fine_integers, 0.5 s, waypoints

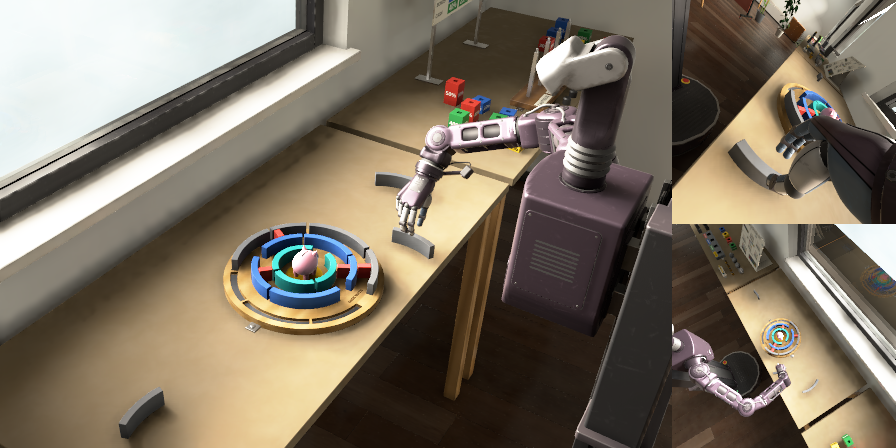R 446 -315 863, 0 1 -100, 13 99 1, 28, tips 12 19 104, 20 60 105, 5 60 105, -8 33 55, -18 32 50. Base. Camera -140 1015 1847, 42 -71 -56, -85 -53 3
44648,-31468,86282,2042,31329,177,2807,1228,1903,10411,1952,5967,10530,530,5973,10507,-795,3345,5526,-1772,3239,5038,0,0,0

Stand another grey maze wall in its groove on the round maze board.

44589,-31973,85472,1579,31375,15,2814,1241,1940,10419,1950,5973,10529,528,5979,10504,-875,3347,5484,-1756,3241,5050,6,-1,0
